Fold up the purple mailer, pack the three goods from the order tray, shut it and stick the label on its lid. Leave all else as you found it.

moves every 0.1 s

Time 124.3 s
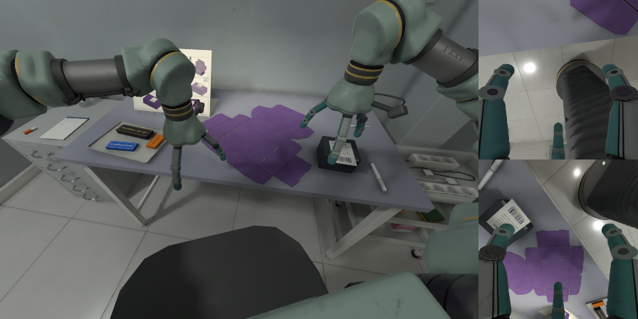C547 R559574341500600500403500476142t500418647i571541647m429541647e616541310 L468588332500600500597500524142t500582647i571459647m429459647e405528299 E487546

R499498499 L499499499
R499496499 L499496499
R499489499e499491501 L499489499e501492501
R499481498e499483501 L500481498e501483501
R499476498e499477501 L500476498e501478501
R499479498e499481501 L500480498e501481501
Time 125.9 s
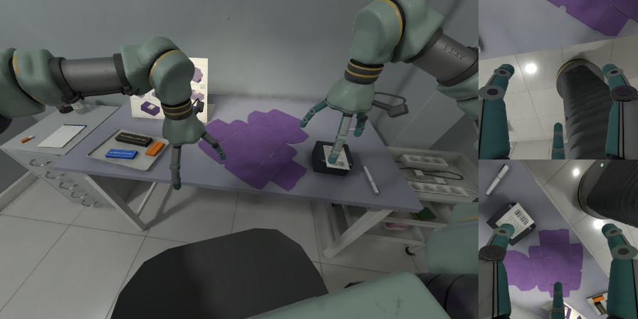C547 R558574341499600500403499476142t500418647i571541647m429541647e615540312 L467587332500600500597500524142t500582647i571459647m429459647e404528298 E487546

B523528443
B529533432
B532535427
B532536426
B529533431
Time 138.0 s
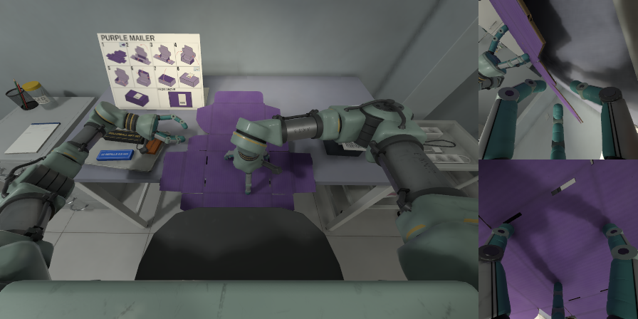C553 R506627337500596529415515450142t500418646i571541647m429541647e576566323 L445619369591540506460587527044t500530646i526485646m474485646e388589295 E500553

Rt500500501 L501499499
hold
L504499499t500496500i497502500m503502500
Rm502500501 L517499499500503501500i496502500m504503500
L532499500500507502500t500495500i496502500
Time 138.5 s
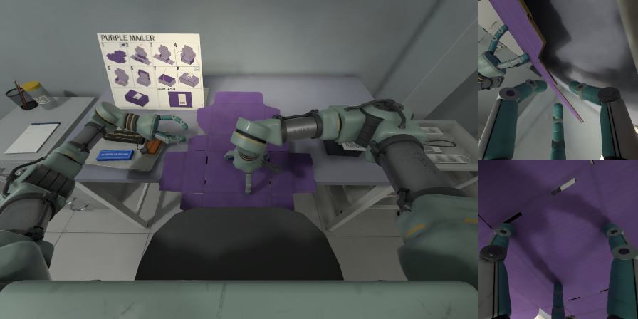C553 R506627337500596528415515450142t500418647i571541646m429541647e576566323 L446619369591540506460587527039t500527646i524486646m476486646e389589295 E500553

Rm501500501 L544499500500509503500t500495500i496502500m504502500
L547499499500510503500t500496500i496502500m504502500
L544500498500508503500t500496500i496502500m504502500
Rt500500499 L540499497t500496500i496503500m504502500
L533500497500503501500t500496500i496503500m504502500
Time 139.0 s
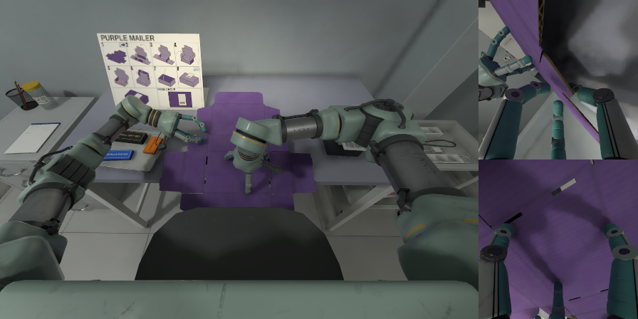C553 R506627337500596528415515450142t500418647i571542646m429541647e576566323 L464619368590544494460586532027t500521646i519489646m482489646e398589303 E500553

Ri497498502m501500500 L526500497500502500500t500496500i496503500m504502500
Rt500499500 L517500498t500495500i496502500m504503500
L510500498501501500500t500495500i496502500m504503500
L505499498502500500500t500495500i496502500m504503500
Ri496498501m501499500 L502497498504500500500t500501500i496502500m504502500
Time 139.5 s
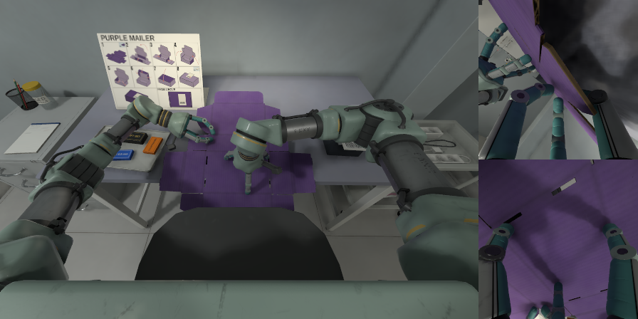C553 R506627337500596528415515450142t500418646i571541647m429541647e576566323 L471620368590544493461586533014t500515647i513492647m487493647e401591304 E500553

L501495498507501500500i496503500m505502500
R502502500500500500500 L501495497509503500500i496503500m505502500
R502503502496500500500m501500500 L501496497513505500500i495503500m505503500
R502505503492501500500 L501498496516507502500i495502500m505503500
R502506504487501500500 L501500496519507503500i495502500m504503500
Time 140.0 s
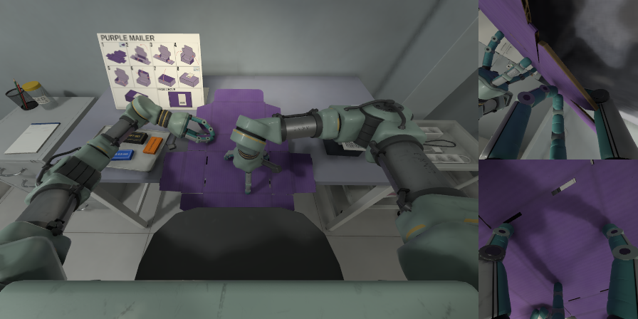C553 R506628337500597524415513449142t500418646i571541646m429541646e576566323 L472619367589545495462580548008t500519648i508496647m493496647e399591302 E500553

R502507504485500500500t500501500 L501501495520508504500t500495498i497501498m503502498
R502508503484500501500 L501502494520508503500t500490496i493504495m507504495
R502509503485500500500i497498502 L501502493520509502500t500485493i487507490m513507490
R502509502488500500500 L501499491521509499500t500482492i484508489m516508489
R502508501492500499500 L500495488523509495500i485506490m515506490
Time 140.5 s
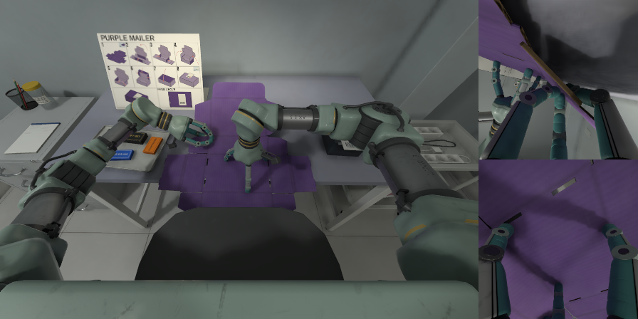C553 R506630338500600504415502448142t500418646i571541647m429542646e575568323 L472621365587550499467560573003t500518647i506499645m495500645e396592300 E500553

R502507499t500501501 L500492486525510493500
R502506499498500500500m501498501 L500491484526511492500
Ri498499501 L501491484526512493500
L501492484526512494500
Rm501498502 L501494484525513495500t500488494
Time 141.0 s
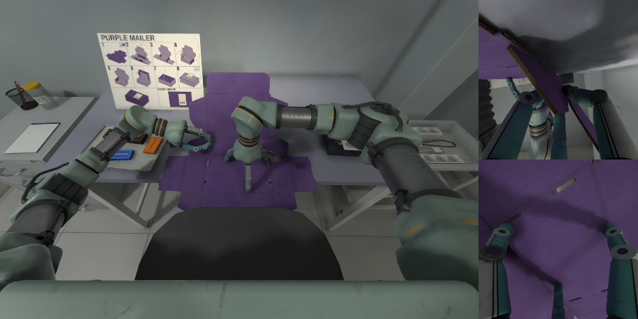C553 R506630338500600501415501448142t500418647i571541647m429542646e575568323 L471619359591541501485530594001t500515646i506499645m495500645e392596293 E500553

L501495484524513496500
L502497486520511497500
L502499489516508498500
L502500492510505499500
Rm500497500
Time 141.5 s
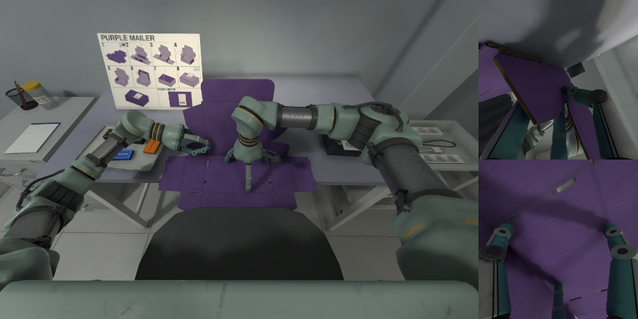C553 R506630338500600501415500448142t500418647i571541647m430542647e575568323 L471618355593537500499502600001t500514646i506499645m495500645e390598289 E500553

L503499497
hold
hold
Rt500509500i492496500m507495500 L503502492509500500500e498509490
Rt500512500i489494500m510493500 L503505487518500500500e494514480
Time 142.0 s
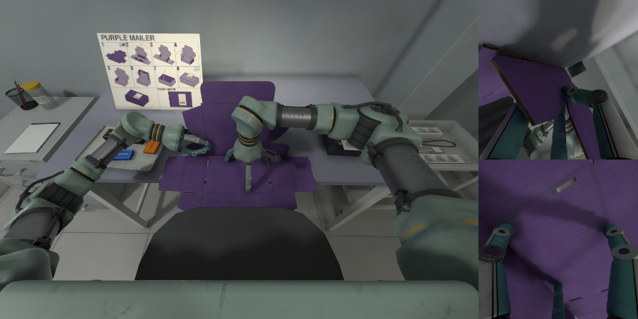C553 R506630338500600500415500448142t500419646i571541646m430541646e575568323 L471618354593537502500496600001t500514646i506499645m495500645e390599289 E500553

Rt500513500m510493500 L502507485526500500500
Rt500513501i487493501m512492501 L502507488528500500500
Rt500511501i486492502m513492501 L502508493525500500500
R502503498t500510501i485492502m513493501 L503507495520500500500i486506491
R506493493t500509501i485492502m513492501 L503507496514500500500
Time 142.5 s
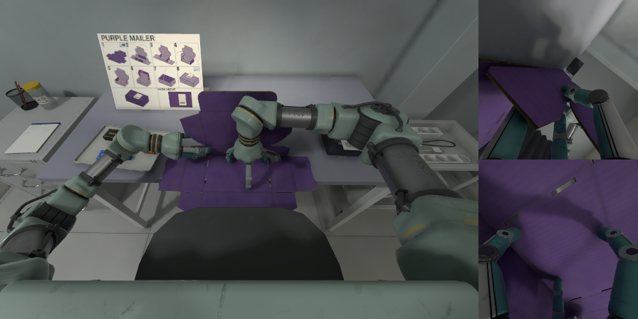C553 R506630338500600501415500448123t500430646i562536645m442534645e575568323 L471620351593533516499459591001t500515646i504499644m494501645e387604279 E500553

R513482487t500509501i485492502m513492501 L503506496509500501500
R529476482500501500500t500506501i487492501m513493501
R544475480t500505500i489493500m511494500 L502505496
R555480479t500505500i490494500m505498500
R558482481500501500500t500507500i496497500m504498500
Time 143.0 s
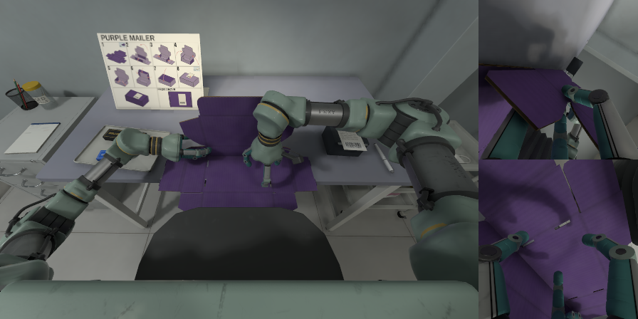C553 R521622331500600501414500449089t500441647i542525646m457525646e588563320 L471620351593533518500453588001t500515646i504499644m494502645e386606277 E500553

R558482483t500509500i496497500m504498500
R559482486499501500500t500511500i497498500 L502505498499500500500
R559481488t500510500 L502505496503500500500
R560481490t500503500i492496499m508495499 L502505494507500501500
R560481491t500502500i499500500m500499500 L502505491512500501500
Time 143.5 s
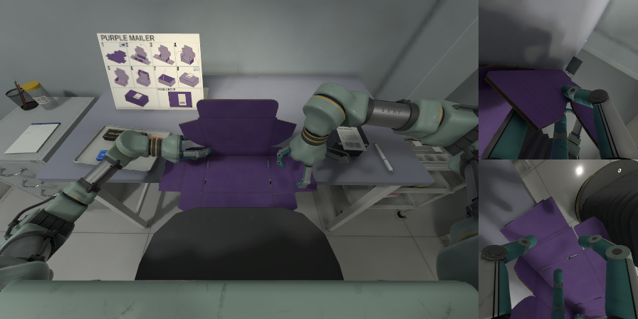C553 R546614325499600500414500449072t500453647i537521646m464521646e612557307 L471620350593532520499448586001t500515646i504499644m494502645e386606276 E500553

R556482492t500502500m499500500 L501506489516500501500
R539487494t500502500 L501507487521500500500
R520493496 L501508486525500500500
L500509485528500500500
L500509486528500500500
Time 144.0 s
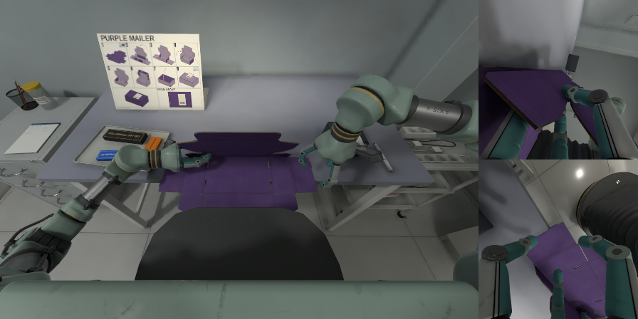C553 R559610324500600500414500449074t500455647i538522647m461522646e623553295 L471622345593523529500423563001t500515646i504498644m494502645e385611266 E500553

L500509488523500500500
L500507491515500500500
L500502498498500500500
L500498504482500500500
L500496508474500501500
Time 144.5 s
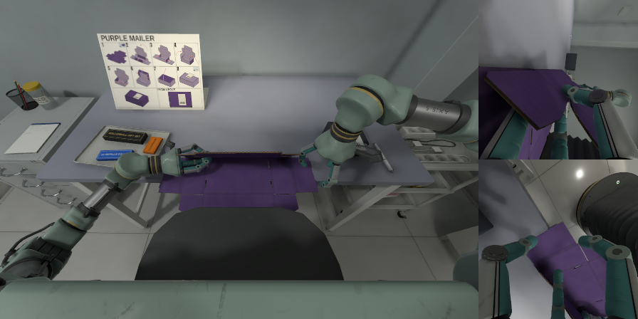C553 R559610324500600500414500449074t500455647i538522647m461522646e623553296 L471623344593521530499420559001t500515646i504498644m494502645e386614262 E500553

L500497508475500501500
L500498507477500501500
R500501502500500501500 L500499507477499501500
R503509516501497508500 L500499509472500501500
R505518532501494516500 L500499511468500501500
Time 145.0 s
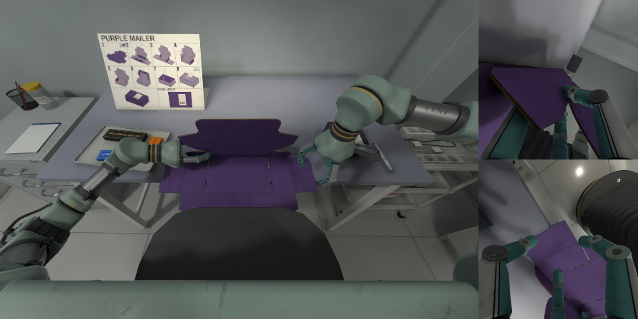C553 R559612327495600500415496448074t500455647i538522647m461522646e624554295 L471621347593531520500446584001t500515646i504499644m493502645e384608272 E500553

R509525545502492522500 L500500512467500501500
R509527549502492524500 L500501510470500501500
R509524551502493521500 L500502507477500501500
R507519552502494516500 L500502503484500501500
R504510554 L500503500491500501500
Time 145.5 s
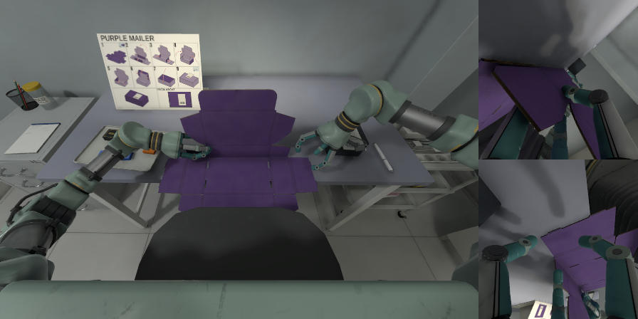C553 R562622348466594499426473439074t500455647i539522647m461522646e625564292 L471620351593536508500478598001t500515646i503499644m493502645e386602282 E500553

R502503552502498502500
R501498537
hold
hold
hold
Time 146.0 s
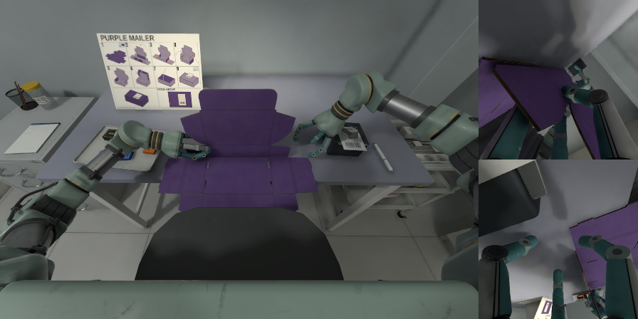C553 R562623360465594500427473438074t500455647i539522647m461522646e618564299 L471620351593536507500479598001t500515646i504499644m493502645e386602282 E500553

hold
hold
R489500496
R479500492500500501500
R470501489500499501500
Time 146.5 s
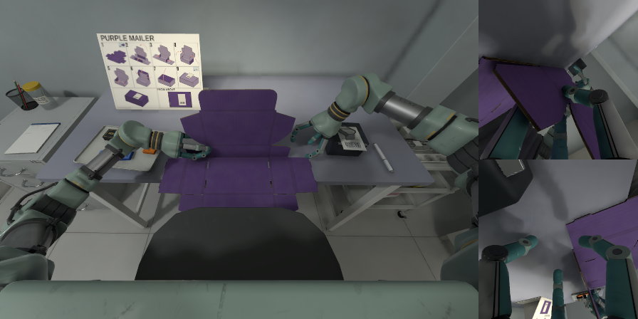C553 R558623359465594500427473438074t500455647i538522647m461522646e618565300 L471620351593536507500479598001t500515646i504499644m493501645e386602282 E500553

R470500487500499501500
R479500478500499501500
R488499468
R491499462502500501500
R485499463505500502500
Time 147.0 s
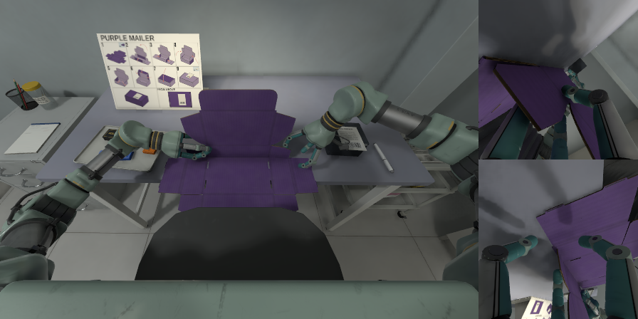C553 R550623348464593501427473437074t500455647i538522647m461521646e620567297 L471620351593536507500479598001t500515646i504499644m493501645e386602282 E500553

R474500472507500502500e505505493
R466501482508500502500m500502501
R460500492508500501500
R458500498508499500500
R459500505509499500500 L500504499499499501500
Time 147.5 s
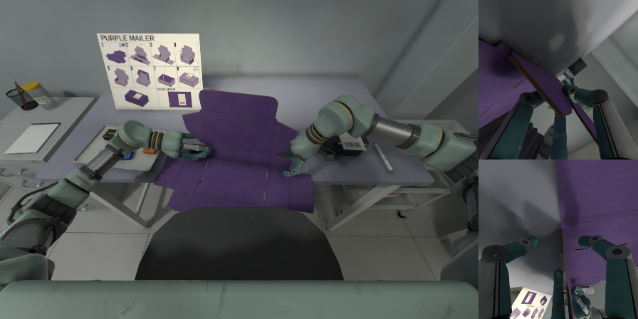C553 R535624342462592512428479434075t500455647i539522647m461523647e619570298 L471620351593536507500480598001t500515646i504499644m493500645e386602283 E500553

R462500509509500500500
R472500508507500500500m500499500
R486500504503500498500m500500499
R509495497497501494500
R526489491493501490500
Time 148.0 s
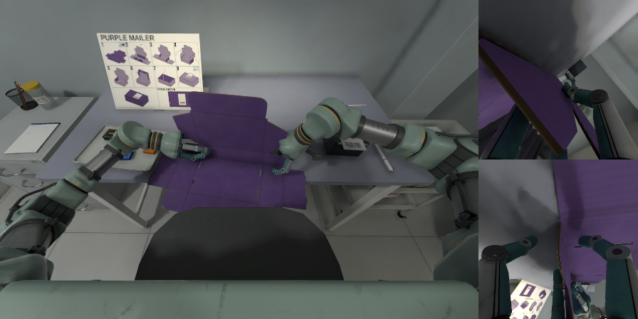C553 R530623344462591517428482433074t500455647i539522647m461522646e614572301 L470620350593537508500480598001t500514646i504498644m494499645e386601282 E500553

R536480489489502487500
R535471489488503485500
R522459492488504484500 L500500499
R506452494489504484500
R480458497492503486500
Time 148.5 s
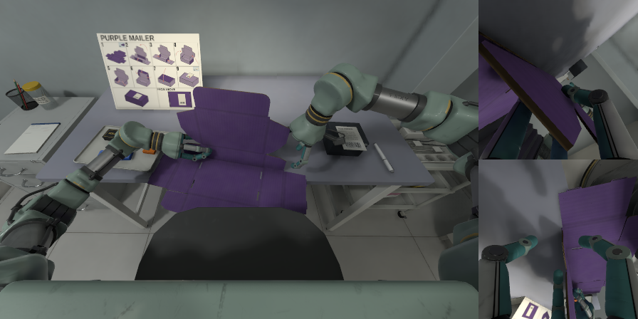C553 R540609340483598503422488439074t500455647i539522647m461523646e613557305 L471621350593537507500480598001t500514646i504497644m494499645e386602282 E500553

R458472497495503488500
R443486497498502489500
R439494498500501491500
R443503499501500492500m500500501
R451513500501500494500
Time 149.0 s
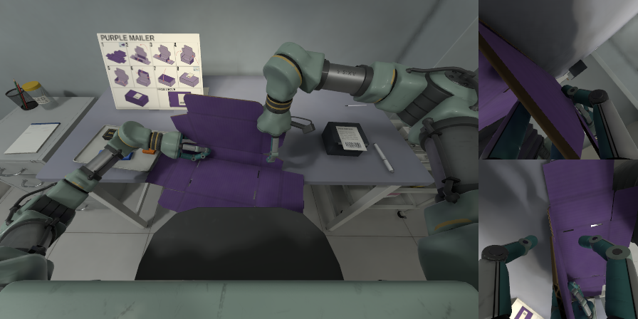C553 R518603340496600501419497441074t500455647i539522647m460520646e590549320 L470621351593537508500480598001t500514646i505498645m494499645e386602282 E500553

R466531501500500495500m501502501
R480547504
R491562505m503504500
R501500502499500498500 L500500501500500500500
Rm502506500
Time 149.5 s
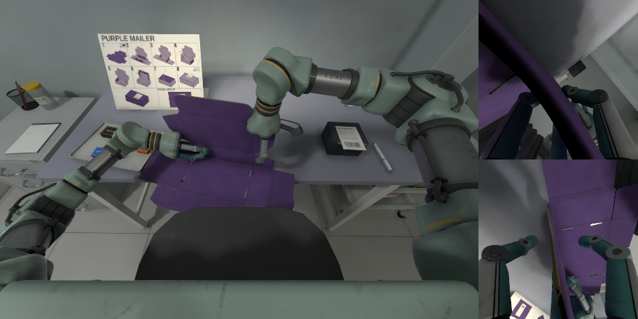C553 R513604341491600504419495441073t500455647i539522647m461520647e586551322 L469621351593536508499481598001t500514645i505497645m494498645e386601283 E500553

Rm502506500
Rm501505500
Rm501505500
R499502498499500498500
Rm502505499
R501500500
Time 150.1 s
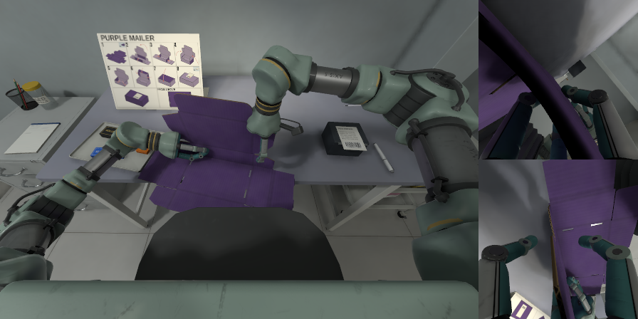C553 R513604341492600503419496442074t500455647i539522647m461522647e585551322 L468621351593536508499480598001t500514645i505497645m494498645e386601282 E500553

R505494502
R509488506 L502499500
R512486508500498499500 L504499500500498501500
R514489511500497499500m502502500 L506499500500497501500
R516495516500496500500m501500500 L509500499500495501500
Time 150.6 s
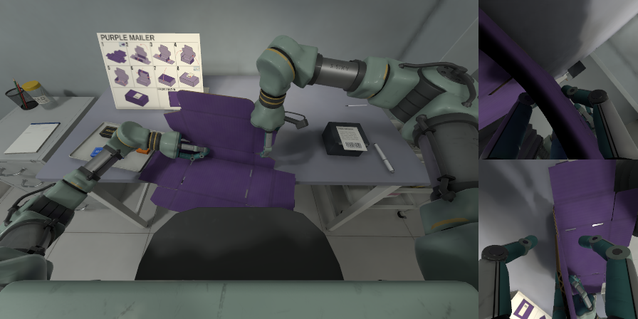C553 R516601343494600503420497440075t500455647i539522647m462526646e587547321 L469621351593537509498481598001t500514645i505497645m494498645e386601281 E500553

R517497522500495500500m500498500 L512500500500494500500
R519499527500493500500m499496500 L516500499500492500500
R520499529500491500500 L518500500500491500500
R520499525500491500500 L520500499501491500500
R518498520500491500500 L520499499501491500500
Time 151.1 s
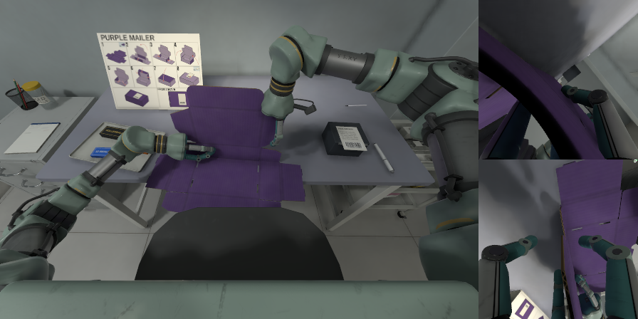C553 R524600354494600501427496432074t500455647i539522647m461523646e590545320 L475621352591537519488481597001t500514645i504497645m494499646e387604280 E500553

R516498514501493500500 L518499499501492500500
R513498511501494500500 L514499499500493500500
R510499507500495500500 L511499499500494500500
R506499505500496500500 L508499499
R504499502
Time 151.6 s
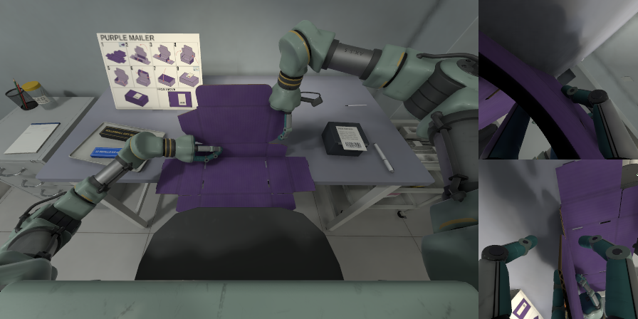C553 R529600359494600501433496426074t500455647i539522647m461523646e591544319 L481621352589537527479481596001t500514645i504497645m494499646e388607278 E500553

L502499499
hold
R500499499
hold
R506499499 Lt500486492i483511487m520509486
R524499498 L501500499t500484491i480512485m522511484
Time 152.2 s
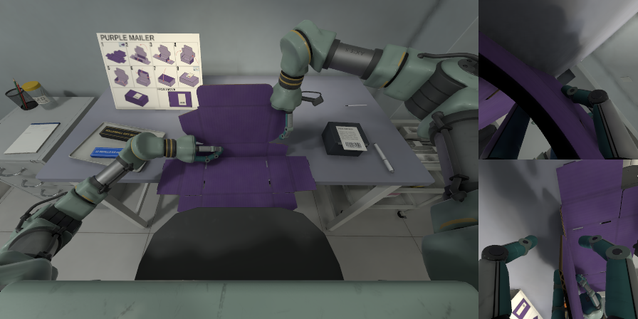C553 R530600360494600501434496425074t500455647i539522647m461523646e591544319 L481621352589537528478481596001t500514645i504497645m494499645e388607278 E500553

R543499498 L501501499t500483491i480512484m523511483
R557499497 L501502498
R559502497500501502500 L501502498
R553512498499502505500 L501503498
R543525499498504509500 L501504498500499501500
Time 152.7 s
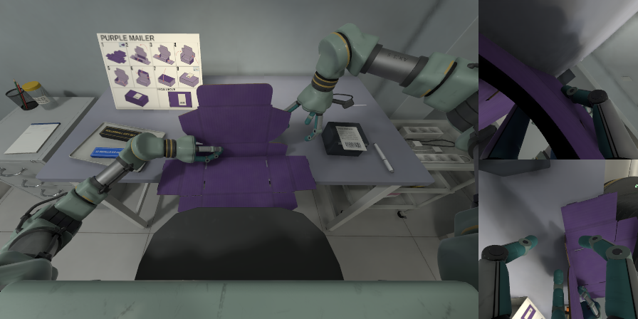C553 R552602360490600501433494426074t500455647i539522647m461523646e607545311 L481621352589536528478480596001t500514645i504497644m494499645e388607278 E500553

R531538500497506514500 L501505498
R522545500497508517500 L501506498
R517549500497509518500
R514544500498508516500 L501507497i481512485
R509529500499506511500
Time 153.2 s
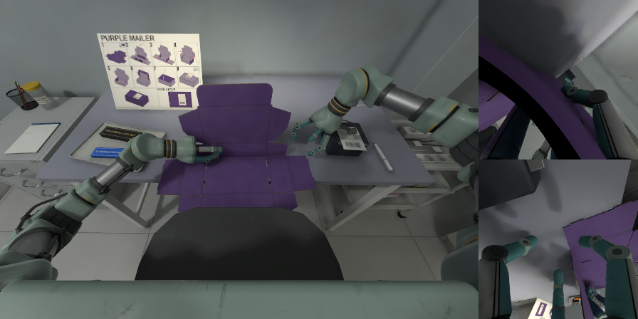C553 R560621360467594499429474435074t500455647i539522647m461523646e617561302 L481621352589536528478479595001t500514646i503498644m493500646e388607278 E500553

hold
hold
hold
R500499499
R497499499500499500500
R487500499
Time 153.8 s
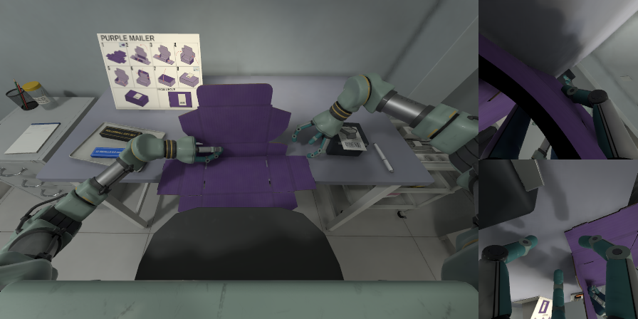C553 R561623360464593499428472436074t500455647i539522647m461523646e618564300 L481622352589536529478479595001t500514646i503498644m493500646e388607278 E500553

R475501499
R467501500500499500500
R469501495
R481500481
R491500467 L501506498
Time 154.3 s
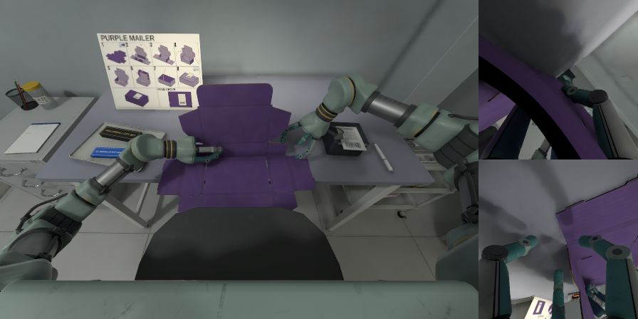C553 R550624358464593499429472435074t500455647i539522647m461523646e614565303 L481622352589536528478479595001t500514646i503498644m493500646e388607278 E500553

R492499460503500501500
R484499463505500502500
R472500472507499502500m500500501
R464500482508499502500
R459501493508499501500m499502501
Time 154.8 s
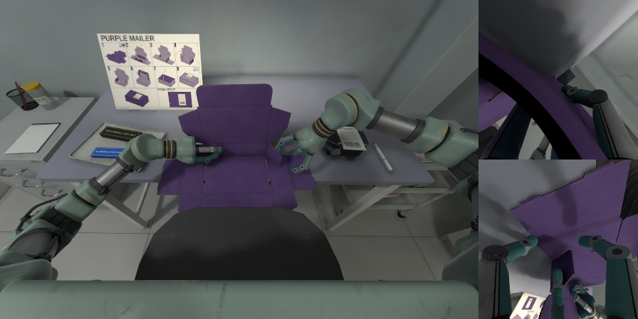C553 R542624345463593505430476433073t500455647i539522647m462521647e619568298 L481622352589536529478479595001t500514646i503498644m493500646e388607278 E500553

R458501501509500501500
R459501509509500501500
R464500513509500501500m499503500
R477499511506500500500
hold
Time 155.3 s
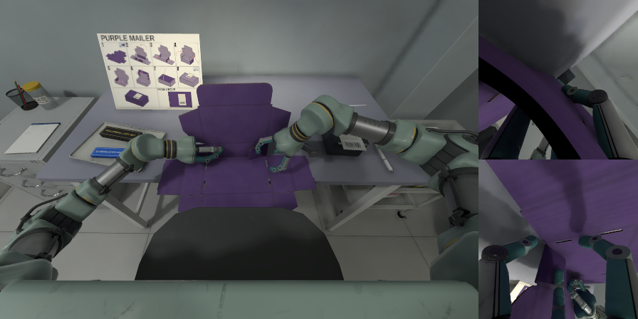C553 R526624348461591517430483430074t500455647i539522647m462523647e611572305 L481622352589536528478479595001t500514646i502498644m493500646e388607278 E500553

R498499501m498501500
Rm498500500
Rm497500500
R505497498499500499500m497499500 Lt500484491i484510487m522509485
R518493493496501496500 Lt500485492i485509488m521508486
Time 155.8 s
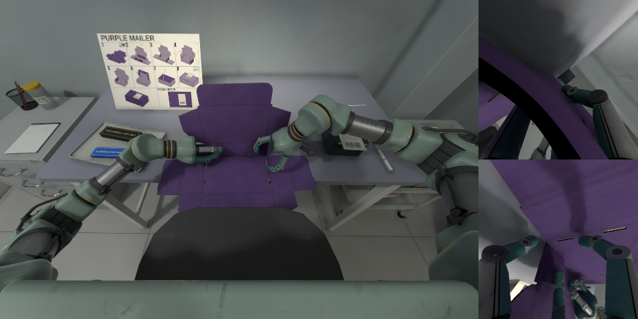C553 R526624348462591517430484430075t500455647i539522647m461524647e610572305 L481622352589536528478479595001t500514646i503498644m493500646e388607278 E500553

R532486488492501492500m498499499 Lt500486493i486509490m520507488
R538478485489502489500m499499499 Lt500487493i487508490m519506488
R534470486488503488500 Li487508491
R520458490489504486500m500499500 Li488507491m518506489
R502453494490504485500m501500501
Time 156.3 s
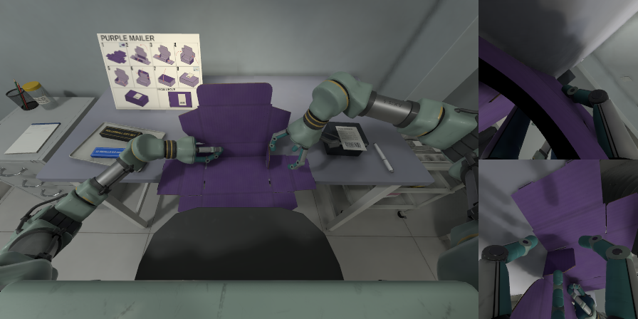C553 R539613343478598504425486436075t500455647i539522647m460522646e614561305 L481622352589536529478479595001t500515646i503498644m492500646e388607278 E500553

R475460497493503485500 Lt500488494
R454475496496502487500 L501505498499500500500
R442487496499501490500m501500500 Li489507492
R440495496500501491500 L501504498
R444503497500501493500 Lm518505490
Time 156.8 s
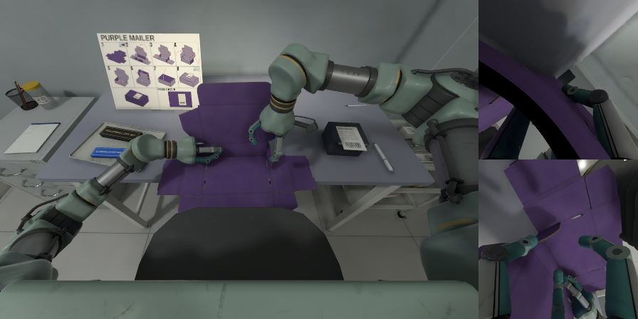C553 R520604341496600500421496438074t500455647i539522647m461523647e593549319 L481622352589536528478480595001t500515646i502498644m492501646e389608278 E500553

R453515498500501494500
R470531501
R486543504
R497551506 L501502498
R500549505 L501500498
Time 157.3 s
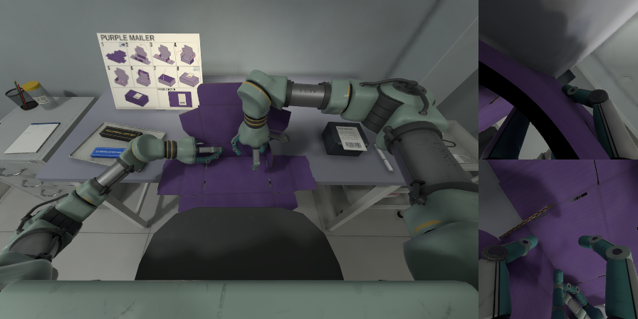C553 R510617342500600499421500439074t500455647i539522647m461523647e578556324 L481622352589536528478480595001t500515646i502498644m492501646e389608278 E500553

R500539503 L501499498
R500527501501500500500 L501497498
R500518500 L501496498
R501515499
R501509498500501500500 L502496500500501500500
